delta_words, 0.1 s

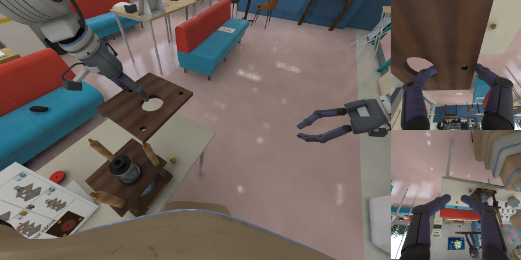R 324 334 239, -53 82 22, -38 0 -92, 19, tips 0 -18 146, 0 18 147. L -179 257 322, 19 94 29, -83 -1 56, 72, tips 0 45 146, 0 -44 146. Base. Head 4 54. Camera 635, 0 81 58, 100 0 0

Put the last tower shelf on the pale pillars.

R right 0 tipaway 0 close 1i500499500 L right 0 tipaway 0 close 14t500475496i500538491 B454527501 E500500
